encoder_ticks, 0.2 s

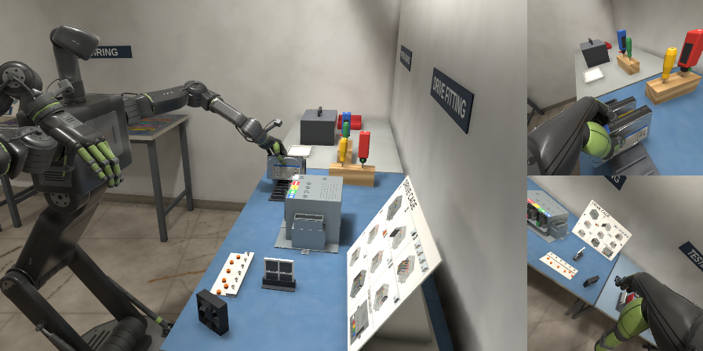R joints 58 102 -15 128 103 -88 34, 311 -365 380, 0 0 -100, 100 0 0, 96, tips 15 -12 123, 21 106 124, 4 106 125, -13 107 122, -28 104 102. L joints 100 63 -122 89 -135 67 -41, 565 504 121, 45 -1 -89, -7 -100 -2, 14, tips 16 -33 124, 21 -62 125, 4 -60 126, -12 -59 122, -28 -58 109. Torso joints 421. Base. Camera 828 -1040 676, -21 91 -37, 98 21 -3
2707,3207,1877,3507,3216,1046,2439,96,15,-12,123,21,106,124,4,106,125,-13,107,122,-28,104,102,3190,2764,659,3063,518,2812,1579,14,16,-33,124,21,-62,125,4,-60,126,-12,-59,122,-28,-58,109,421,0,0,2048

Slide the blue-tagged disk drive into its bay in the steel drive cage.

2712,3212,1867,3509,3216,1053,2437,96,15,-12,123,21,106,124,4,106,125,-13,107,122,-28,104,102,3219,2763,655,3147,516,2876,1618,0,17,-63,110,20,-45,119,4,-50,121,-12,-54,120,-28,-58,109,423,0,0,2048
